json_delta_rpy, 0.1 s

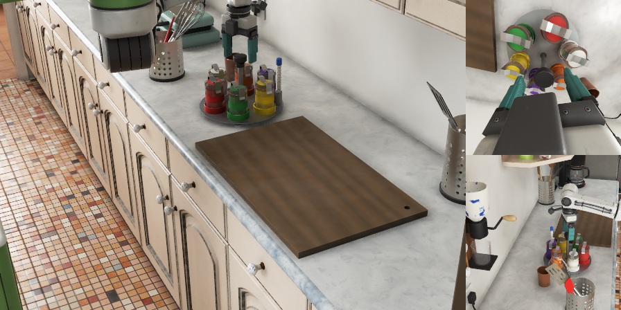R 760 332 1068, 0 0 -100, -44 90 0, 80. Base. Camera -71 -1427 1824, 36 79 -49, 90 -43 -3

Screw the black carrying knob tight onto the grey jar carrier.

{"arm": {"position": {"x": -7.6, "y": -6.6, "z": 11.7}}}
